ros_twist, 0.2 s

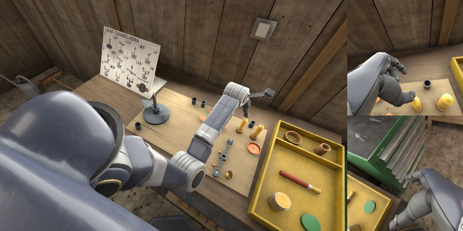R 288 -407 204, 51 47 -72, 33 -88 -34, 96, tips 15 -12 123, 21 106 124, 4 106 125, -13 107 122, -28 104 102. L 672 113 122, 17 -37 -91, -90 -43 0, 28, tips 15 -17 124, 15 -76 125, 6 -43 74, -10 -40 66, -21 -39 60. Base. Head 41 51. Camera 90 48 689, 47 41 -78, 66 -75 0

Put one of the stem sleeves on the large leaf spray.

right_twist: {linear: {x: 0.000, y: -0.002, z: -0.001}, angular: {x: 0.00, y: 0.00, z: 0.00}}
right_gripper: {position: 0.096}
right_thumb: {thumb_x: 0.000, thumb_y: 0.000, thumb_z: 0.000}
right_index: {index_x: 0.000, index_y: 0.000, index_z: 0.000}
right_middle: {middle_x: 0.000, middle_y: 0.000, middle_z: 0.000}
right_ring: {ring_x: 0.000, ring_y: 0.000, ring_z: 0.000}
right_little: {little_x: 0.000, little_y: 0.000, little_z: 0.000}
left_twist: {linear: {x: 0.062, y: -0.124, z: -0.112}, angular: {x: 0.00, y: 0.00, z: 0.00}}
left_gripper: {position: 0.028}
left_thumb: {thumb_x: 0.000, thumb_y: 0.000, thumb_z: 0.000}
left_index: {index_x: 0.000, index_y: 0.000, index_z: 0.000}
left_middle: {middle_x: 0.000, middle_y: 0.000, middle_z: 0.000}
left_ring: {ring_x: 0.000, ring_y: 0.000, ring_z: 0.000}
left_little: {little_x: 0.000, little_y: 0.000, little_z: 0.000}
cmd_vel: {linear: {x: 0.000, y: 0.000}, angular: {z: 0.00}}
head: {pan: 0.00, tilt: 0.00}
